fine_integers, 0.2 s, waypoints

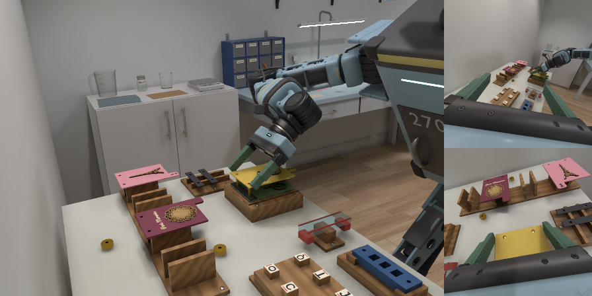R 529 -194 87, 78 1 -62, 1 -100 0, 99. L 433 292 285, 47 -87 -13, -88 -45 -17, 110. Base. Camera 890 516 451, -37 -86 -35, -91 42 -6
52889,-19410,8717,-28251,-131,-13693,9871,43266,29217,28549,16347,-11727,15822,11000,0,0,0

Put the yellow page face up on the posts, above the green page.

52904,-19404,8315,-28249,-126,-13680,8871,43269,29218,28542,16348,-11725,15821,11000,-15,-17,0
